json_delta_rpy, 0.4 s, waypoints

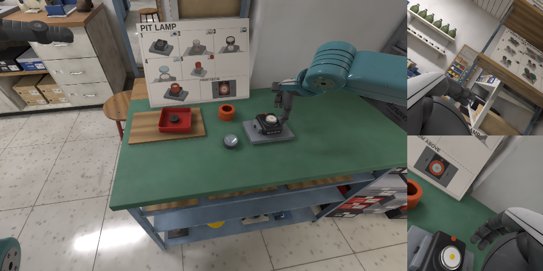R 548 -365 103, 0 0 -100, 91 -41 0, 63, tips 15 8 124, 22 85 126, 4 86 125. L 514 103 402, 44 -90 -7, -86 -40 -31, 96, tips 15 12 123, 21 -106 124, 4 -106 125. Base. Camera 200 -21 455, 65 -18 -73, -27 -96 0

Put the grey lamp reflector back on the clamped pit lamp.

{"right": {"position": {"x": -11.6, "y": 94.2, "z": -15.2}, "rotation": {"roll": 19.3, "pitch": -8.5, "yaw": -6.3}, "grip": 0.72, "thumb": {"thumb_x": 0.0, "thumb_y": -3.0, "thumb_z": 0.0}, "index": {"index_x": 0.0, "index_y": 4.0, "index_z": 0.0}, "middle": {"middle_x": 0.0, "middle_y": 4.0, "middle_z": 0.0}}, "left": {"position": {"x": 0.0, "y": 0.0, "z": 0.1}}, "base": {"forward": 0.0, "left": 0.1, "turn_left": 0.0}}
